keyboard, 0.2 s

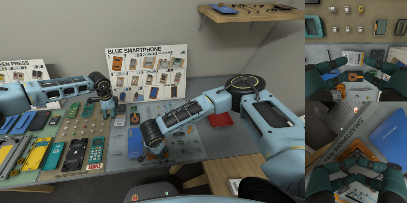R 13 570 179, 7 99 8, -79 1 61, 0, tips 19 -8 109, 19 9 109, -19 6 108, -19 -7 108. L -215 525 356, 0 100 0, -11 0 99, 31, tips 19 23 109, 19 -24 109, -19 -24 109, -19 24 109. Base. Head -8 50. Camera 600, 0 77 64, 100 0 0

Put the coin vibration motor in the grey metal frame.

R> a1 f4 L> x1
